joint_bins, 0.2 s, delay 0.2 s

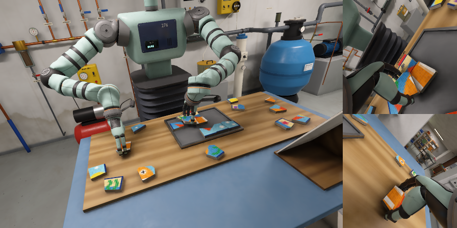R joints 24 64 -45 119 43 -76 90, 428 -280 25, -1 0 -100, 100 -9 -1, 60, tips 13 1 105, 17 72 105, 4 76 105. L joints 63 17 -63 70 138 -126 -81, 386 9 44, -1 -15 -99, 100 -9 0, 51, tips 13 -5 105, 18 -69 105, 3 -68 105. Torso joints 280. Base. Camera 999 -242 434, -85 24 -48, 33 94 -10

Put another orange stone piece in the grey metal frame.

128 128 128 128 128 128 128 137 128 128 128 128 127 128 128 127 128 141 108 112 85 156 106 133 114 128 128 128 128 128 128 128 128 128 128 128 128 128
